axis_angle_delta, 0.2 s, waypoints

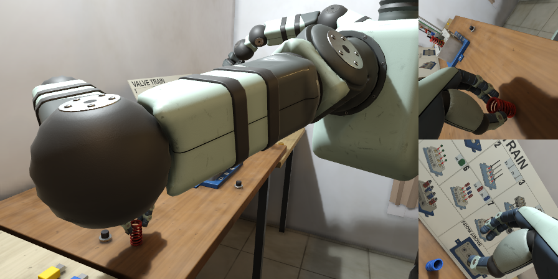R 662 -151 191, 0 0 -100, 86 52 0, 34, tips 12 16 104, 20 63 105, 5 63 105, -8 34 55. L 319 353 42, 1 1 -100, -30 95 1, 21, tips 13 -22 104, 20 -55 105, 5 -56 105, -8 -34 55. Base. Camera -137 584 350, 72 -64 -27, -66 -75 3

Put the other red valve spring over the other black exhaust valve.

right position: 0.0 0.0 0.0; rotation: 0.98 0.20 0.08 0.1; gripper: 3.4; thumb: 0.0 0.0 0.0; index: 0.0 0.0 0.0; middle: 0.0 0.0 0.0; ring: 0.0 0.0 0.0
left position: 0.0 0.0 0.0; gripper: 1.5; thumb: 0.0 -0.3 -0.1; index: 0.0 0.2 -0.1; middle: 0.0 0.2 0.0; ring: 0.0 0.0 -0.1
base: 0.0 0.0 0.0
